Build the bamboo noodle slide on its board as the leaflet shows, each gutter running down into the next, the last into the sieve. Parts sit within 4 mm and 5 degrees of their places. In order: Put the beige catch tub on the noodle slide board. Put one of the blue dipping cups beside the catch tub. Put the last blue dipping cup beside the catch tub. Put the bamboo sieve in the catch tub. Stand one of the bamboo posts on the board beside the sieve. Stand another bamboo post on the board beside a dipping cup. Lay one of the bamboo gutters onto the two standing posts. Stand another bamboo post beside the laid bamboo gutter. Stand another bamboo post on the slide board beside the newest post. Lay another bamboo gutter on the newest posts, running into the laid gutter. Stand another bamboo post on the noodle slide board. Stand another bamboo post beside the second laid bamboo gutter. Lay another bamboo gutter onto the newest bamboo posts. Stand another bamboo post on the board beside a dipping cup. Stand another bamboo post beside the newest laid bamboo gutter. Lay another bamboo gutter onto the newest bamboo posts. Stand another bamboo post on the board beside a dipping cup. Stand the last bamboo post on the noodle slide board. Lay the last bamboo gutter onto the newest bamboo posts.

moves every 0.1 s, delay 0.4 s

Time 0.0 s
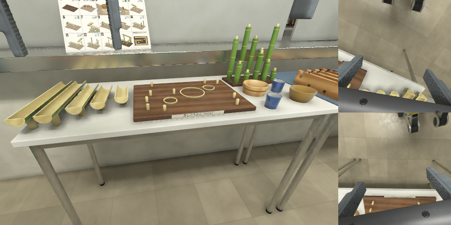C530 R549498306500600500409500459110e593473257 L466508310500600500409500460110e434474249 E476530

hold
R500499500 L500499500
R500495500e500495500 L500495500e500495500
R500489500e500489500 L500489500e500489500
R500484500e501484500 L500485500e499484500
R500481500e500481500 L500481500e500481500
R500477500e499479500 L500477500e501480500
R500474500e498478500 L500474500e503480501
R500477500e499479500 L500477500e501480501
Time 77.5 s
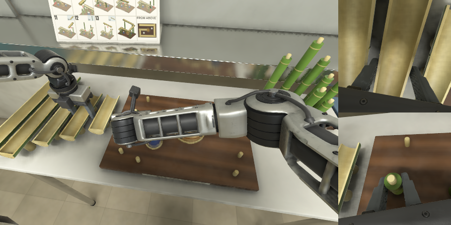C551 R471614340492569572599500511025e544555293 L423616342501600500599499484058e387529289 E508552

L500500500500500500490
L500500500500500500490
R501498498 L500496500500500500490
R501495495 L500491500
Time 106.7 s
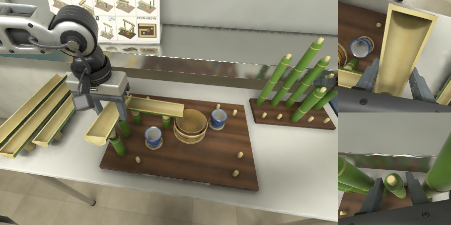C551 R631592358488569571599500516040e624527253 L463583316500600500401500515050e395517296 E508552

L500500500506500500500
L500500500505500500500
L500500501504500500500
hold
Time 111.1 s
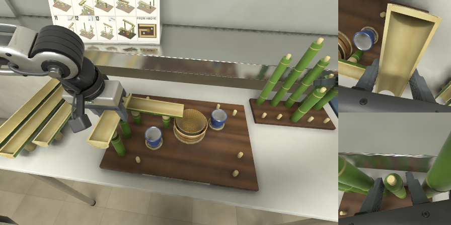C551 R631592358488569571599500516040e624528253 L463586317509598518401507515050e389519291 E508552

hold
L499502499
hold
hold
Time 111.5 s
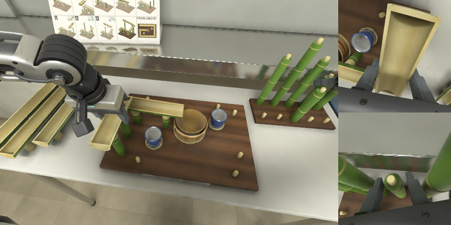C551 R631592358488569571599500516040e624528253 L464589317510598519401507515050e389520291 E508552

R500500500500500500460 L499502499499500501510
L499502499499500501508
L500501500
hold
R500498500 L500498500
R500495500 L500495499
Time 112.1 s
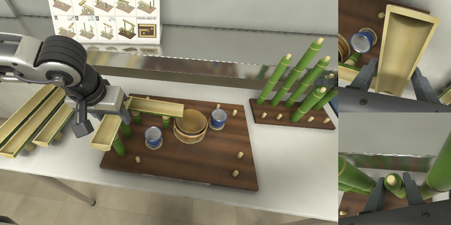C551 R631592358488569571599500516024e624528253 L463589316509598519401506515058e389521291 E508552

R500489500 L499489498
R500481500 L498482497
R499478492500497500500 L493479498499495500500
R496479478500492500500 L484480501499486500500
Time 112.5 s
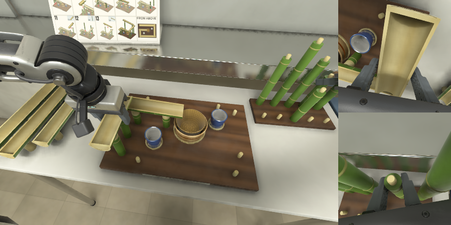C551 R631591358488569571599500516024e624527253 L463588316509598519401506515058e389520291 E508552

R492484466500488500500 L477487505499479500500
R489491457500485500500 L473496509498475501500
R484497455500483500500 L471502512498473501500
R477500458500482501500 L471504511498473500500
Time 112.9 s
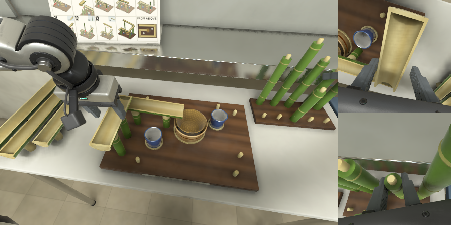C551 R630581352483569570597500523024e626524247 L458579316507598519400506501058e386518287 E508552

R468500464500482501500 L470504511498473500500
R461499470500482500500 L471503511498473500500
R456500475499482500500 L472503511499473500500
R453500478499481500500 L472503511499473500500
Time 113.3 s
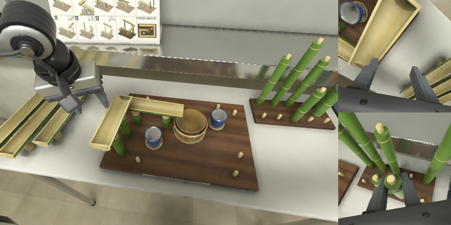C551 R623580335469569565590500543024e629525230 L447579320500599517406506466058e382519281 E508552

R451500478500482500500 L471504511498473500500e496498492
R451501478500482501500 L472504510498473499500
R451500477500482501500 L473503510499473499500
R452500476500482500500 L472505510499473499500
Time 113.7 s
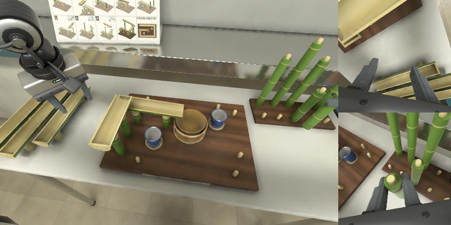C551 R605579324453570554575500566024e629526224 L435581325494599513428505431058e379521277 E508552

R453500474500483500500 L472506511499473499500
R454500473499483501500 L473505510499474499500
R455500472499482500500 L474505510500474499500
R455500472500482500500e501497509 L473506511500473499500
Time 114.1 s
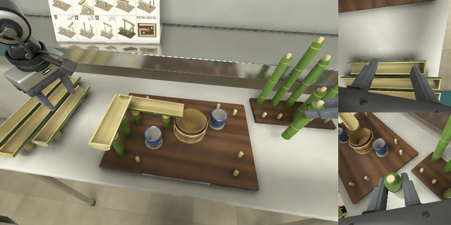C551 R583579314440570540555499584024e629526223 L422582330491599507463504407058e378521274 E508552

R455500471500483500500e500495512 L473507511500473499500e501498500
R456500471500483500500e501497515 L474508510500473498500e501502499
R462504475500485501500e500500518 L474508510500473498500
R472512481500488501500e499501518 L473507511500473499500
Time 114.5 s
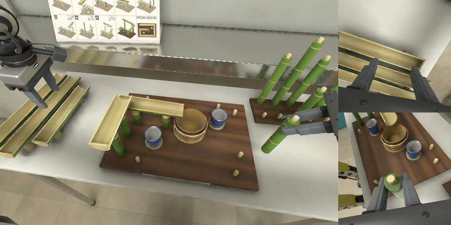C551 R563580302432570522531500595024e629526225 L410585335491600503503503400058e377522273 E508552

R484514488500493500500e499500514 L474508511500473499500
R494508495 L474509511501473499500
L474508511501474499500
L474508511501474498500
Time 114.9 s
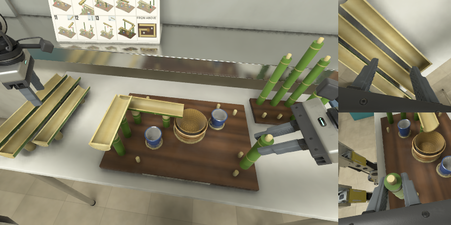C551 R546582291428569506508500600024e629525233 L399588339494600499544502410058e377522273 E508552

L474508511502473498500
L474509511502473499500
L475509512501473500500
L474510512501473500500
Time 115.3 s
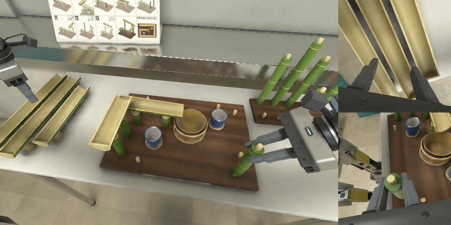C551 R545584289428570505507500600024e629525234 L387592344497600498576500435058e378523276 E508552

L478516510502478499500
L486525505502487500500
L494524502501494500500
L498512501500498500500
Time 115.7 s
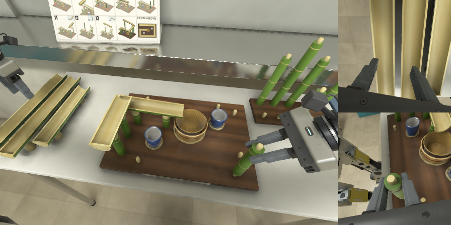C551 R545584289428570505507500600024e629525234 L376596350499600499596500472058e381525280 E508552

hold
hold
R499500500500499500507
R498501500
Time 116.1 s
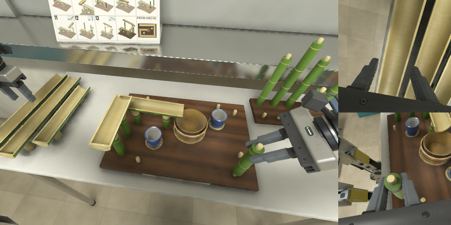C551 R545584289428570505507500600024e629525234 L372605351500600500599499485058e383528283 E508552

R499504500
R500507499
R500510499
R500512500
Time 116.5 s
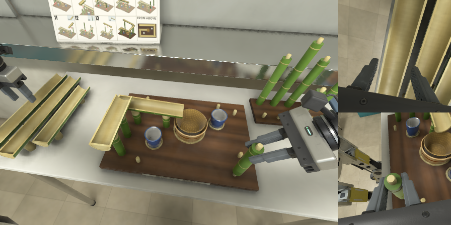C551 R544584290428570504506500600025e629525235 L372605351500600500599500485058e383528283 E508552

R500511500
R500509500
R500505500
hold
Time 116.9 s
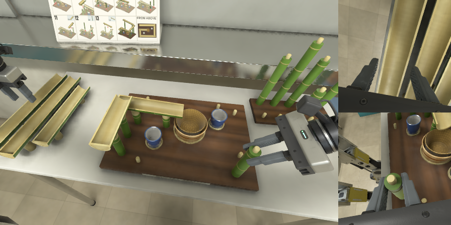C551 R544588289428570504506500600025e628526236 L372605351500600500599500485058e383528283 E508552

hold
R501502500500501500515
hold
hold
hold
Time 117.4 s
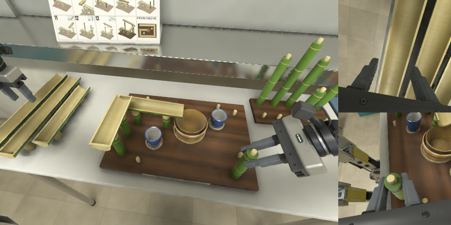C551 R544590289428569504506500600025e628527236 L372605351500600500599500485058e383528283 E508552

R501498500
R503496500
R508492500
R513487499
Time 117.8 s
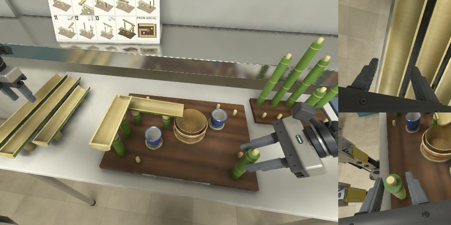C551 R544591289428569505507500600040e628527236 L372605351500600500599500485058e383528283 E508552

R521482501
R529479504500501500500
R536480511500504500500
R540486519500506500500
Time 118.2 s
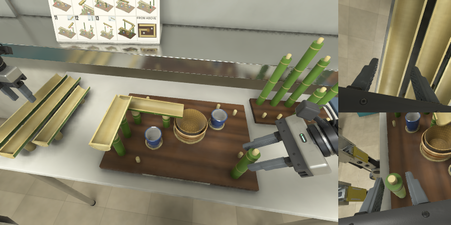C551 R547588289428569505507500600040e629526232 L372605351500600500599500485058e383528283 E508552

R542491525499508500500
R542493527499509500500
R542494527500509500500
R543495527500509500500
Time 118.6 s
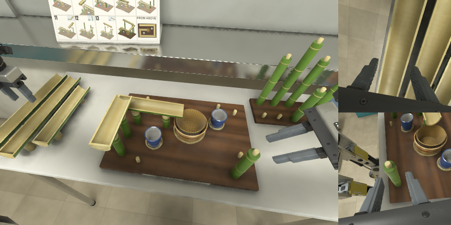C551 R561580293429569508511499599040e629526224 L372605351500600500599500485058e383528283 E508552

R543496527500509500500
R543497527500508500500
R543498527500509499500
R544500527500509499500e499496518 Le499500500
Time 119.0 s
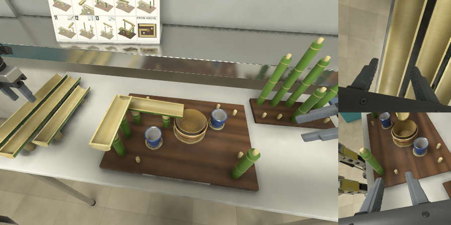C551 R580577304430569517524500597040e629525225 L372605351500600500599500485058e383528283 E508552

R544501527500509500500e498496522
R544501528501509500500e496497524
R542504527500509499500
R541506528500509499500
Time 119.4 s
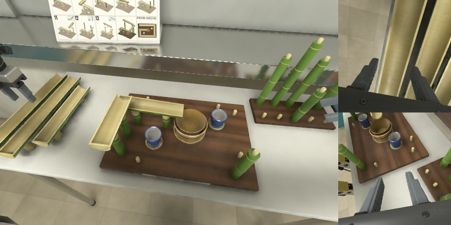C551 R599575316433569526537501593040e629524232 L372605351500600500599500485058e383528283 E508552

R529510526500508500500
R509516521500505500500
R497515514
R496508506
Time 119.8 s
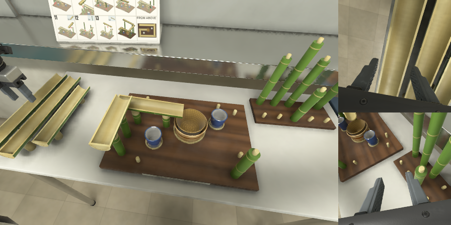C551 R618576328437569535549500587040e627524245 L372604351500600500599500485058e383528283 E508552

hold
hold
hold
R495506504
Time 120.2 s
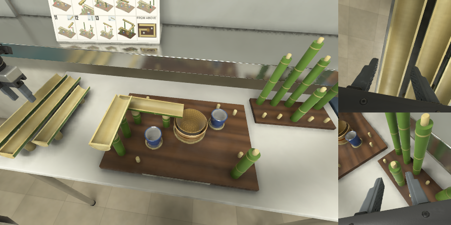C551 R622581336439569538554500584040e624526252 L372605351500600500599500485058e383528283 E508552

R489513508
R486516509500500499500
R486517509
R487515508
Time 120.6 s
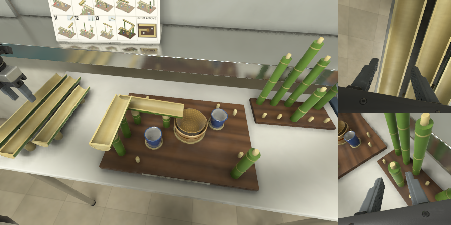C551 R622582336439569539554500584040e624527252 L372605351500600500599500485058e383528283 E508552

R489512507
R494507504
hold
hold
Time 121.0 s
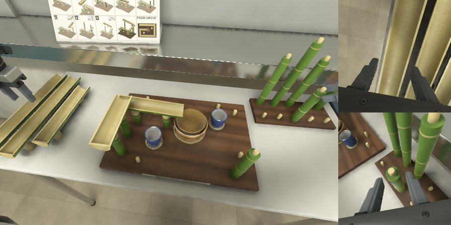C551 R616589340440570538554500584040e623529255 L372604351500600500599500485058e383528283 E508552

hold
hold
R500500500500500500460
hold
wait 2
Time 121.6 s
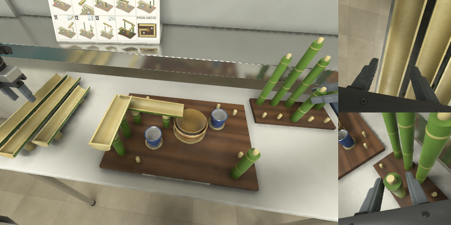C551 R614591341440570539554500584040e622530256 L372605351500600500599500485058e383528283 E508552

R500499500
R500497500
R500492500
R500485500
R499479498
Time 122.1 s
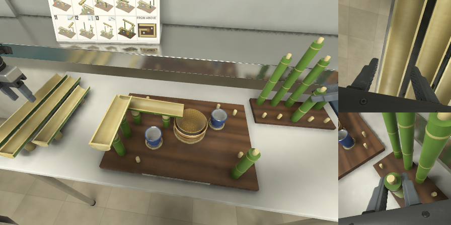C551 R614591341440570539554500584025e622530256 L372605351500600500599500485058e383528283 E508552

R497479485
R492481473
R478487470500499501500
R462492474500498501500
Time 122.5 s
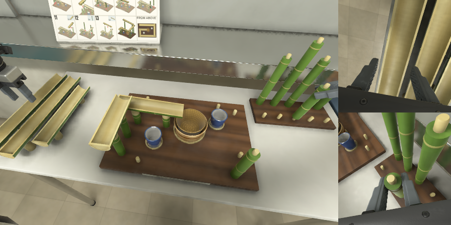C551 R614585341440570539554500584025e623527254 L372605351500600500599500485058e383528283 E508552

R453495481500497500500e505495477 Le499500500
R450494485e502494487
R449494488500498501500
R449494488500498501500
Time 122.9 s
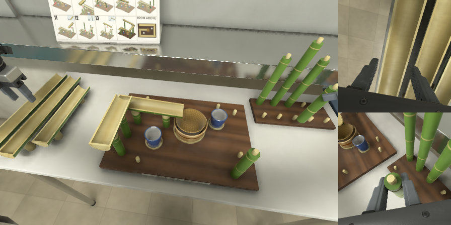C551 R604579329439570538553500585025e628525239 L372604351500600500599500485058e383528283 E508552

R449494489
R450494489500498500500
R449495489
R449496489500498500500
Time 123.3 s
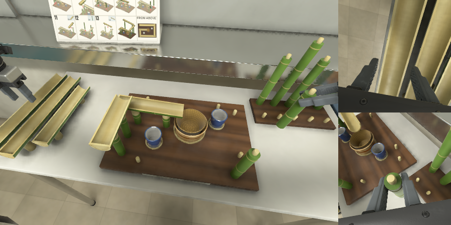C551 R582577324438570536550500586025e629523234 L372605351500600500599500485058e383528283 E508552

R449497489
R449498489500498501500e493490525
R449499489
R450499489500499500500
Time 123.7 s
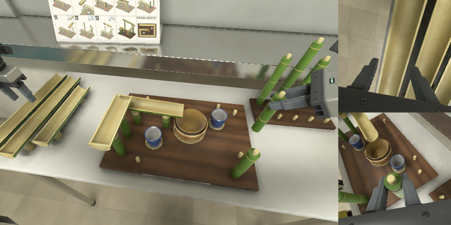C551 R559575319438570535548499588025e628522238 L372605351500600500599500485058e383528283 E508552

R449500489499499500500
R449502489499498501500
R450503489
R450503488500499500500
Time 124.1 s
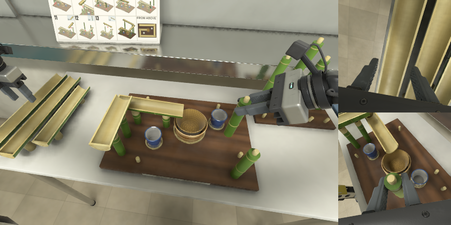C551 R537574314437570534546499589025e624517251 L372605351500600500599500485058e383528283 E508552

R449504489500499500500e470508542
R449505490500499501500e467514540
R450504490500499501500e463518537
R450504489500499500500e458519535
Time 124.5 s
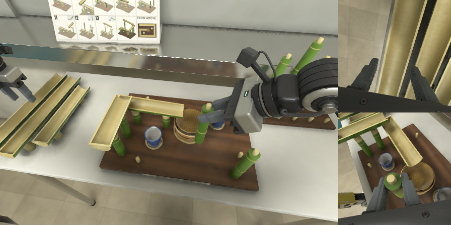C551 R514576309436570531543500590025e614515269 L372605351500600500599500485058e383528283 E508552

R450505489500499500500e454519532
R452506490500499500500e454518526
R462512492e462519518
R474518494500499501500e473519510
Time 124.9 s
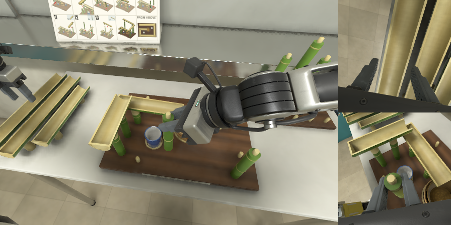C551 R491578305435570530542500591025e597521286 L372604351500600500599500485058e383528283 E508552

R487512497e487512504
R497504499e497504501
Re500502499
hold
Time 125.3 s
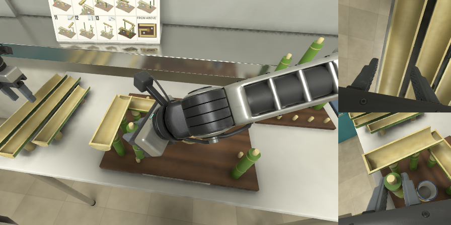C551 R474583301434570529540500592025e581529295 L372605351500600500599500485058e383528283 E508552

hold
hold
hold
R502500501500500500507 L502510499
